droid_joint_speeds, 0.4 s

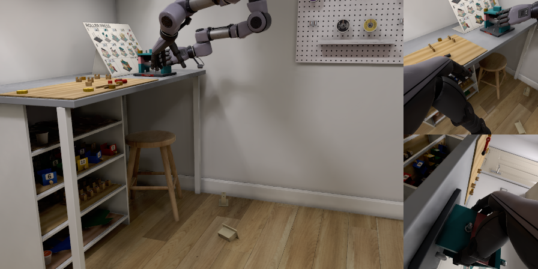R joints -15 7 99 78 -33 -153, 465 -193 860, 93 -9 -35, 11 99 4, 63, tips 16 0 125, 24 84 125, 5 73 124, -13 77 121, -38 95 107. L joints -55 14 135 38 -46 -8, 158 199 889, -11 -40 -91, -98 21 3, 96, tips 15 12 123, 26 -105 124, 5 -106 125, -16 -106 122, -40 -102 103. Torso joints 654. Base. Camera -693 1508 998, 47 -85 -24, -88 -48 -1

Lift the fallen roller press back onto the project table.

[0.03, -0.01, -0.03, -0.01, 0.00, 0.00, 0.50, 0.000, 0.000, 0.000, 0.000, 0.000, 0.000, 0.000, 0.000, 0.000, 0.000, 0.000, 0.000, 0.000, 0.003, -0.003, 0.00, 0.00, 0.00, 0.00, 0.00, 0.00, 0.00, 0.000, 0.000, 0.000, 0.000, 0.000, 0.000, 0.000, 0.000, 0.000, 0.000, 0.000, 0.000, 0.000, 0.000, 0.000, 0.000, 0.000, 0.000, 0.000]
